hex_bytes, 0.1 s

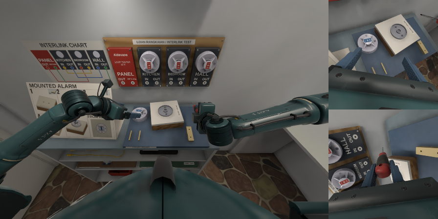R 154 356 348, 3 50 87, 1 87 -50, 32. L -159 356 351, 42 71 57, 81 -2 -58, 105. Base. Head -1 45. Camera 1350, 0 71 71, 100 0 0

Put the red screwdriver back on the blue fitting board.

8298A781D8938345DAFFF8008008008008008000BE800800800800800
